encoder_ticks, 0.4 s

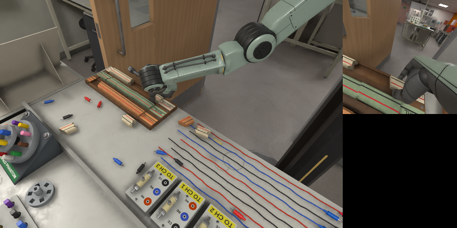R joints -42 39 42 -35 -102 149, 603 271 34, 32 -7 -95, -20 -98 0, 19, tips 21 30 148, 20 82 150, 9 54 76, -13 52 68. Torso joints 817. Base. Camera 235 853 637, 32 -62 -72, -87 -48 3
1571,2490,2522,1647,892,3749,19,21,30,148,20,82,150,9,54,76,-13,52,68,817,0,0,2048

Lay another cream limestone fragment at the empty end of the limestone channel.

1571,2490,2521,1648,892,3748,23,20,27,148,20,85,150,9,53,76,-13,52,68,817,0,0,2048
